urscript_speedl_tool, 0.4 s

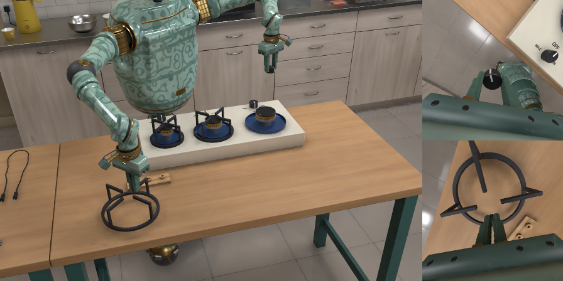R -271 848 1093, 0 100 1, -84 -1 54, 7. L 232 770 1813, 0 100 0, -78 0 -62, 34. Base. Camera 947, -2 53 85, 100 4 0

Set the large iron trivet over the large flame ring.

speedl(in_tool([-0.001, 0.001, -0.203, 0.00, 0.00, 0.00]), a=5) # right
rq_move(255) # right
speedl(in_tool([-0.006, 0.233, 0.000, 0.00, 0.00, 0.52]), a=5) # left
rq_move(200) # left
set_base([0.000, 0.000, 0.000])
